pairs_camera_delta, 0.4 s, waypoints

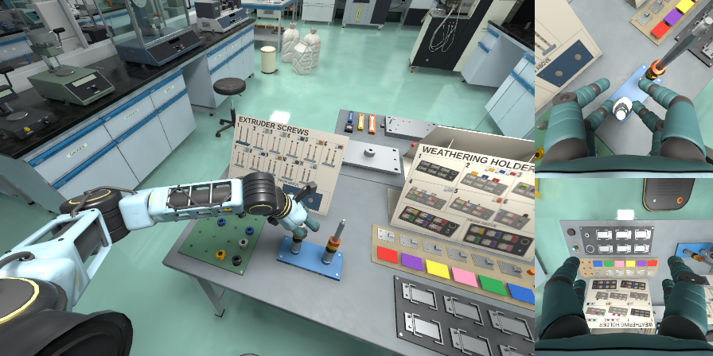R 502 125 233, 0 70 72, -95 -23 22, 112, tips 19 -66 131, 19 66 131, -19 66 131, -19 -66 131. L 103 117 594, 54 39 75, 41 66 -63, 36, tips 19 26 131, 19 -26 131, -19 -22 134, -19 18 133. Base. Head 19 46. Camera 688, 0 -70 -72

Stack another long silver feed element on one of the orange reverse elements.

R: position x=+0 y=+0 z=+0 | L: position x=+0 y=+1 z=+1 rotation rx=-0.2 ry=+0.0 rz=+0.0 grip=+12 thumb thumb_x=+0 thumb_y=+6 thumb_z=+0 index index_x=+0 index_y=-6 index_z=+0 middle middle_x=+0 middle_y=-10 middle_z=-2 ring ring_x=+0 ring_y=+11 ring_z=-1 | base forward=+0 left=+0 turn_left=+0.0
